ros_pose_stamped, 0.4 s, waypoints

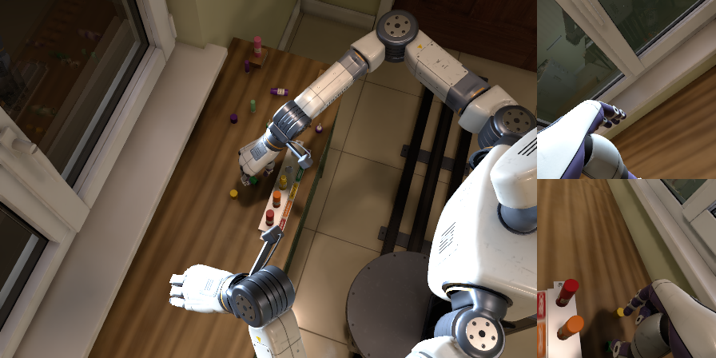R 588 -61 865, 0 0 -100, 67 74 0, 23, tips 15 21 124, 15 73 126, 6 44 73, -10 40 66, -21 39 58. L 538 307 1172, 0 0 -100, -100 0 0, 96, tips 15 12 123, 21 -106 124, 4 -106 125, -13 -107 122, -28 -104 102. Base. Camera 380 467 2144, 13 -38 -92, -94 -33 1
right_pose: {position: {x: 0.5881, y: -0.0609, z: 0.8652}, orientation: {x: 0.362, y: 0.932, z: -0.001, w: 0.001}}
right_gripper: {position: 0.0227}
right_thumb: {thumb_x: 0.0148, thumb_y: 0.0209, thumb_z: 0.1243}
right_index: {index_x: 0.0149, index_y: 0.0731, index_z: 0.1255}
right_middle: {middle_x: 0.0064, middle_y: 0.0441, middle_z: 0.0728}
right_ring: {ring_x: -0.0100, ring_y: 0.0404, ring_z: 0.0659}
right_little: {little_x: -0.0211, little_y: 0.0390, little_z: 0.0580}
left_pose: {position: {x: 0.5385, y: 0.3067, z: 1.1715}, orientation: {x: -0.707, y: 0.707, z: 0.000, w: 0.000}}
left_gripper: {position: 0.0960}
left_thumb: {thumb_x: 0.0151, thumb_y: 0.0120, thumb_z: 0.1231}
left_index: {index_x: 0.0211, index_y: -0.1057, index_z: 0.1242}
left_middle: {middle_x: 0.0040, middle_y: -0.1062, middle_z: 0.1253}
left_ring: {ring_x: -0.0125, ring_y: -0.1069, ring_z: 0.1215}
left_little: {little_x: -0.0281, little_y: -0.1044, little_z: 0.1022}
base: {forward: 0.0000, left: 0.0000, turn_left: 0.000}

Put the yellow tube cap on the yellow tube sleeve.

right_pose: {position: {x: 0.6461, y: -0.0291, z: 0.8179}, orientation: {x: 0.383, y: 0.924, z: 0.000, w: 0.001}}
right_gripper: {position: 0.0228}
right_thumb: {thumb_x: 0.0149, thumb_y: 0.0208, thumb_z: 0.1243}
right_index: {index_x: 0.0148, index_y: 0.0729, index_z: 0.1255}
right_middle: {middle_x: 0.0064, middle_y: 0.0439, middle_z: 0.0743}
right_ring: {ring_x: -0.0100, ring_y: 0.0404, ring_z: 0.0662}
right_little: {little_x: -0.0211, little_y: 0.0390, little_z: 0.0600}
left_pose: {position: {x: 0.5388, y: 0.3066, z: 1.1712}, orientation: {x: -0.707, y: 0.707, z: 0.000, w: 0.000}}
base: {forward: 0.0000, left: 0.0001, turn_left: 0.000}
